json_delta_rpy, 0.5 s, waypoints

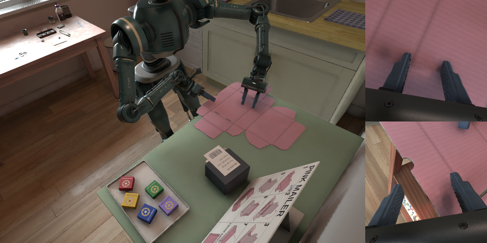R 320 17 11, 61 50 -61, 79 -38 48, 68. L 495 96 18, 10 -49 -87, -98 -20 0, 44. Base. Camera 915 -695 783, -53 46 -71, 70 71 -7

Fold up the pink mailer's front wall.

{"right": {"position": {"x": 35.0, "y": 0.1, "z": 11.6}, "rotation": {"roll": -0.3, "pitch": -0.2, "yaw": -0.5}}, "left": {"position": {"x": -0.7, "y": -0.7, "z": -6.0}, "rotation": {"roll": 0.2, "pitch": 0.2, "yaw": -0.1}}, "base": {"forward": 0.0, "left": -0.1, "turn_left": 0.0}}
